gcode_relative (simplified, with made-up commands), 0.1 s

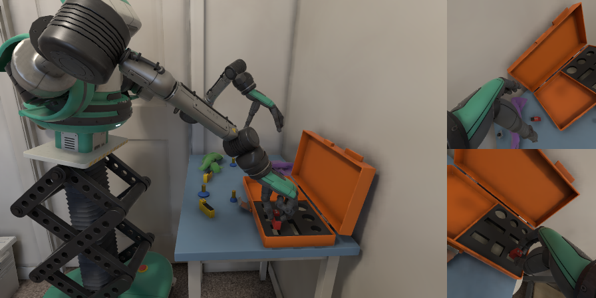R 611 -217 825, -1 -1 -100, 99 15 -1, 11, tips 16 35 124, 23 62 125, 7 60 126, -10 43 56, -22 41 51. L 588 98 977, 0 0 -100, -100 0 0, 96, tips 15 12 123, 21 -106 124, 4 -106 125, -13 -107 122, -28 -104 102. Base. Camera 509 -767 1175, -6 95 -31, 100 8 3

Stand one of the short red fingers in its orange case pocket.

T1 G91 G1 X0.1 Y-0.1 Z-1.5 A0.0 B0.0 C0.0 S0.0
